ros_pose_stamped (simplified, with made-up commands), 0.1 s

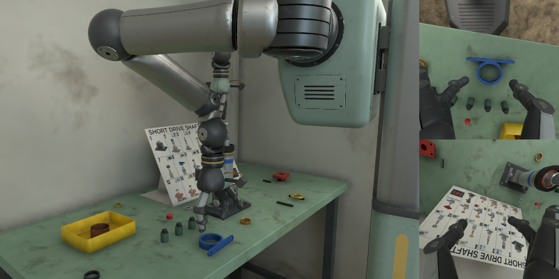R 509 -291 307, 0 0 -100, -25 97 0, 75, tips 0 -50 145, 23 100 131, 0 42 145, -23 100 131. L 315 93 72, -1 0 -100, 9 100 0, 74, tips 0 47 145, 23 -103 129, 0 -45 147, -23 -100 132. Base. Camera -104 810 423, 51 -85 -16, -86 -51 0
right_pose: {position: {x: 0.5093, y: -0.2912, z: 0.3067}, orientation: {x: -0.124, y: 0.992, z: 0.001, w: 0.002}}
right_gripper: {position: 0.0749}
right_thumb: {thumb_x: 0.0000, thumb_y: -0.0504, thumb_z: 0.1452}
right_index: {index_x: 0.0230, index_y: 0.1001, index_z: 0.1314}
right_middle: {middle_x: 0.0000, middle_y: 0.0422, middle_z: 0.1454}
right_ring: {ring_x: -0.0230, ring_y: 0.1002, ring_z: 0.1313}
left_pose: {position: {x: 0.3147, y: 0.0926, z: 0.0723}, orientation: {x: -0.043, y: -0.999, z: 0.001, w: 0.005}}
left_gripper: {position: 0.0744}
left_thumb: {thumb_x: 0.0000, thumb_y: 0.0468, thumb_z: 0.1447}
left_index: {index_x: 0.0230, index_y: -0.1025, index_z: 0.1290}
left_middle: {middle_x: 0.0000, middle_y: -0.0453, middle_z: 0.1469}
left_ring: {ring_x: -0.0230, ring_y: -0.0997, ring_z: 0.1318}
base: {forward: 0.0000, left: 0.0000, turn_left: 0.000}

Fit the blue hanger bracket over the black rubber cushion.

right_pose: {position: {x: 0.5315, y: -0.3218, z: 0.2815}, orientation: {x: -0.141, y: 0.990, z: -0.002, w: 0.004}}
right_gripper: {position: 0.0691}
right_thumb: {thumb_x: 0.0000, thumb_y: -0.0464, thumb_z: 0.1452}
right_index: {index_x: 0.0230, index_y: 0.1021, index_z: 0.1294}
right_middle: {middle_x: 0.0000, middle_y: 0.0392, middle_z: 0.1454}
right_ring: {ring_x: -0.0230, ring_y: 0.1025, ring_z: 0.1292}
left_pose: {position: {x: 0.3130, y: 0.0886, z: 0.0698}, orientation: {x: -0.043, y: -0.999, z: 0.003, w: 0.005}}
left_gripper: {position: 0.0748}
left_thumb: {thumb_x: 0.0000, thumb_y: 0.0472, thumb_z: 0.1447}
left_index: {index_x: 0.0230, index_y: -0.1027, index_z: 0.1289}
left_middle: {middle_x: 0.0000, middle_y: -0.0458, middle_z: 0.1468}
left_ring: {ring_x: -0.0230, ring_y: -0.1029, ring_z: 0.1287}
base: {forward: 0.0000, left: 0.0001, turn_left: 0.000}
